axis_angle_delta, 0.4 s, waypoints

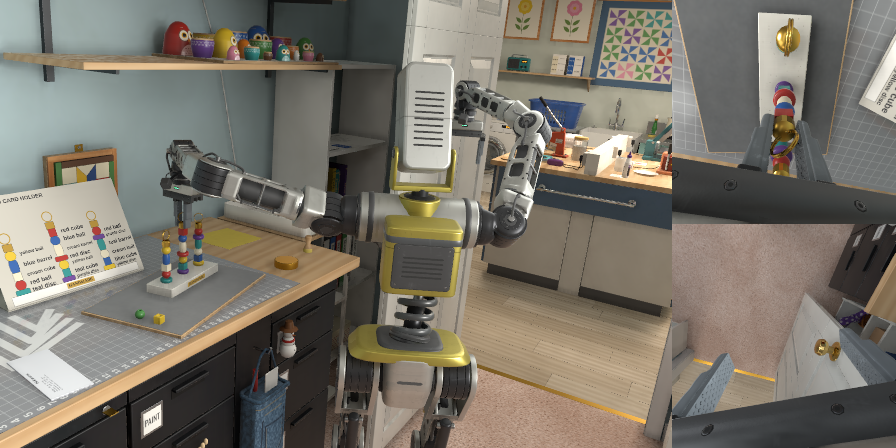R 471 -172 394, 0 0 -100, 0 100 0, 110. L 254 637 190, 0 0 -100, 51 86 0, 22. Base. Camera -1425 215 719, 96 -1 -29, 1 -100 7

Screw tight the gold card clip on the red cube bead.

right position: 0.0 0.0 0.0
left position: 0.1 -0.1 0.0; rotation: 0.00 0.00 -1.00 50.2; gripper: 1.7
base: 0.0 0.0 0.0
